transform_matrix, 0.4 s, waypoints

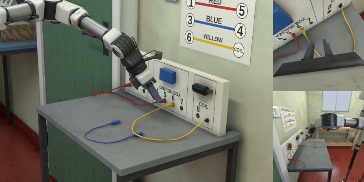R 813 -260 898, 52 -16 -84, -30 -95 -1, 30. Base. Camera -95 -1470 1405, 54 79 -31, 83 -56 2
matrix: 0.799 -0.298 0.522 0.813 -0.253 -0.955 -0.157 -0.260 0.545 -0.007 -0.838 0.898; gripper: 0.030
base: 0.000 0.000 0.000

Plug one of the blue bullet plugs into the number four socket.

matrix: 0.658 -0.703 0.270 0.724 -0.645 -0.711 -0.278 -0.329 0.388 0.009 -0.922 0.888
